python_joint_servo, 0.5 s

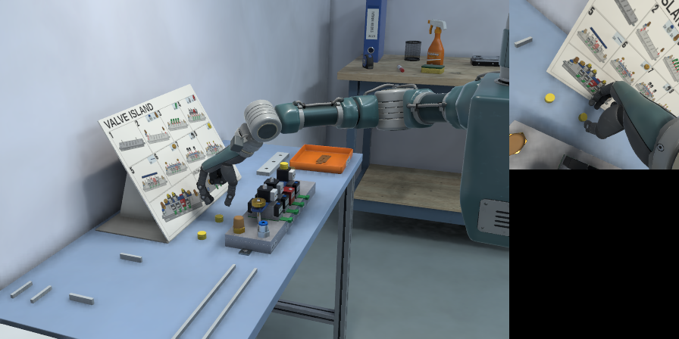R joints 72 44 -77 90 51 -62 45, 658 -151 57, 1 1 -100, 100 10 1, 31, tips 15 23 124, 24 70 125, 6 70 126, -10 40 66, -22 39 59. Torso joints 632. Base. Camera 51 859 556, 42 -84 -34, -89 -45 -1
arm.servo_j([1.252, 0.760, -1.338, 1.562, 0.895, -1.079, 0.793])
arm.gripper.move(0.031)
arm.move_thumb(0.015, 0.023, 0.124)
arm.move_index(0.024, 0.070, 0.125)
arm.move_middle(0.006, 0.070, 0.126)
arm.move_ring(-0.010, 0.040, 0.066)
arm.move_little(-0.022, 0.039, 0.059)
torso.move(0.632)
base.move(0.000, 0.000, 0.000)

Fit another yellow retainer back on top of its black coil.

arm.servo_j([1.205, 0.749, -1.346, 1.538, 0.852, -1.031, 0.805])
arm.gripper.move(0.025)
arm.move_thumb(0.015, 0.027, 0.124)
arm.move_index(0.024, 0.066, 0.125)
arm.move_middle(0.007, 0.065, 0.126)
arm.move_ring(-0.010, 0.041, 0.066)
